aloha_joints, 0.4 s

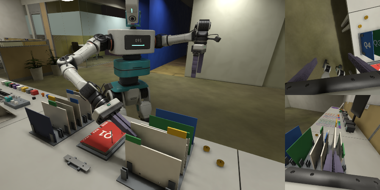R joints 57 52 -67 68 -69 27 -45, 702 -304 154, 72 46 -52, 54 -84 0, 4. L joints 101 36 -88 83 -82 100 -103, 520 201 302, 0 0 -100, 49 -87 0, 128. Torso joints 384. Base. Camera 1130 -510 512, -81 45 -38, 48 87 1
[1.758, 0.627, -1.530, 1.452, -1.437, 1.738, -1.793, 1.00, 0.988, 0.905, -1.166, 1.185, -1.206, 0.468, -0.788, 0.03, 0.384, 0.000, 0.000, 0.000]

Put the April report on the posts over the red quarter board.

[1.758, 0.626, -1.530, 1.452, -1.437, 1.738, -1.793, 1.00, 0.876, 0.987, -0.973, 1.323, -1.035, 0.377, -0.868, 0.00, 0.384, 0.000, 0.000, 0.000]
